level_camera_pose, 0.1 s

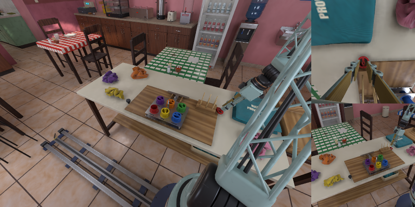R 512 630 607, -32 93 17, -60 -6 -80, 29. Base. Head -22 44. Camera 700, 0 70 71, 100 0 0
R628658402468593517440494420029 B500500500 E500500

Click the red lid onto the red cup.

R628660402468593517440494420029 E501500
